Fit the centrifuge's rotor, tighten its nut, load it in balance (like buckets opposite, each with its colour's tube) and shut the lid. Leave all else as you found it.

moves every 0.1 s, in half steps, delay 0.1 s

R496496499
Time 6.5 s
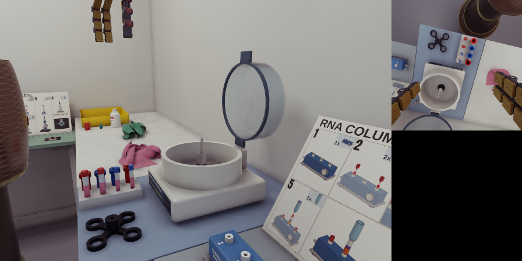C514 R447486425499600500436499577132e368347428

B499498500
B498492500
B496483500
B494474500
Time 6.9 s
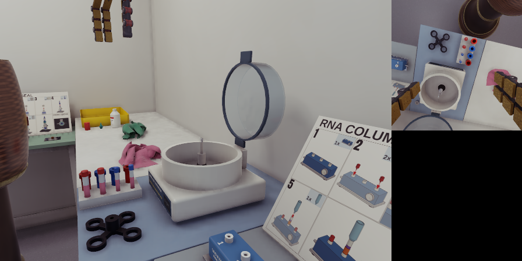C514 R448485424499600500436500577132e369347427

B492466500
B490460500
R501498496 B489455500
B488451500
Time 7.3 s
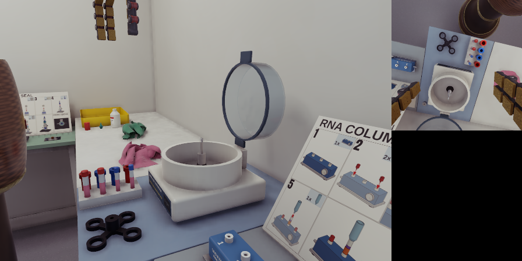C514 R454485410499600500436499577132e375347415

B488449500
B488449500
B488451499
B488454499
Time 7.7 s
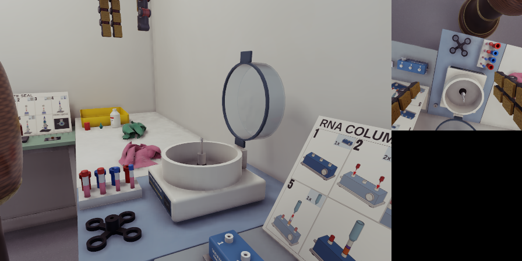C514 R464485392499600500436499577132e383347397

B490459500
B492465500
B494473500
B495482500
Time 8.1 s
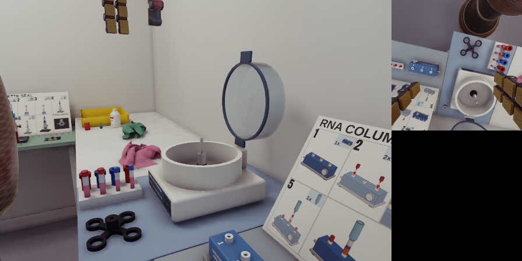C514 R471485376499600500436499577132e392347379

B497491500
hold
hold
hold
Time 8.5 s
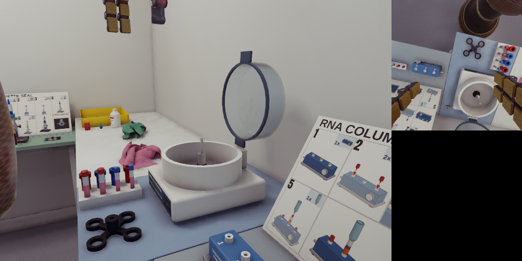C514 R472485374499600500436499577132e393347377

hold
hold
hold
hold
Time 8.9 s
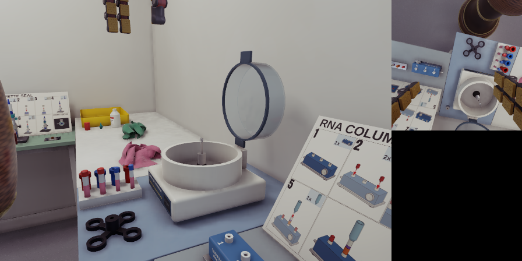C514 R472486374499600500436499577132e393347376

hold
hold
hold
R489520504500502500460
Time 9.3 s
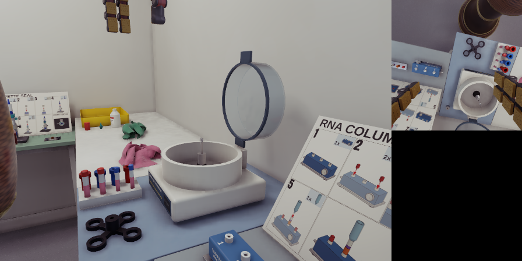C514 R472485374499600500436499577132e393347376

R482548509500504500460
R470578517500506500460
R466590520500508500500
R461600523500510498500
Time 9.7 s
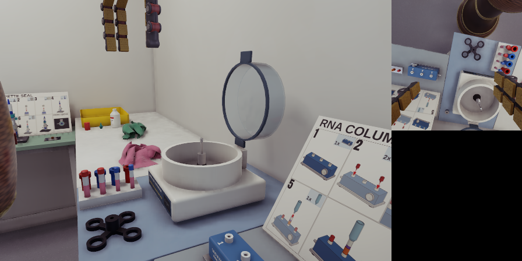C514 R469497376498600500439499579132e397349377

R461602523500510498460
R459604523502508498460
R461604523502508498460
R463604524500508498460
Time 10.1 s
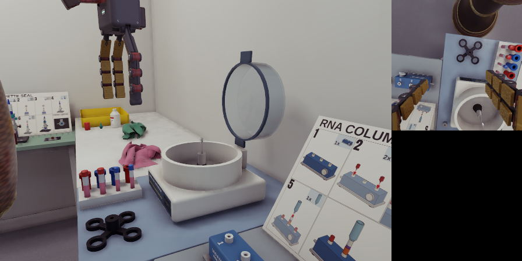C514 R461521381499600500445499583099e410359379

R463606524500510500460
R461606523500510500460
R461606523502510498465
R463604522502508498500
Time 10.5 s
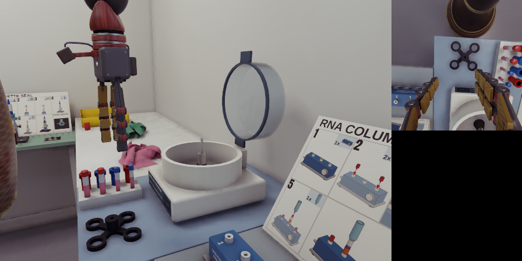C514 R454543386498600500451499587062e423373383

R468606519500508498500
R473608515500508498500
R477608514500510498500
R484600509500510498500
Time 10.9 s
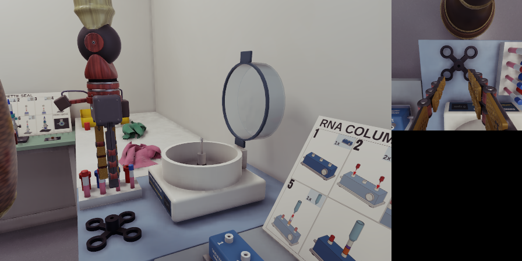C514 R449562389499600500455499590046e432387386

R491588504500508498500
R496566501
R496546501502504498500
R498522500
